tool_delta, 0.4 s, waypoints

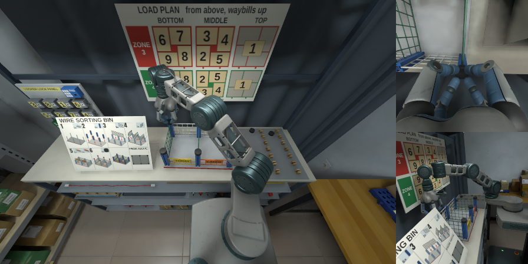R -164 527 546, 0 100 0, -72 0 69, 22, tips 0 -21 156, 21 0 156, 0 20 156, -21 0 156. Base. Camera 1553, 0 76 65, 100 0 0

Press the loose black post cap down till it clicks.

R500500501500500500479t500510497i486500494m500486494r515500494 B500500500
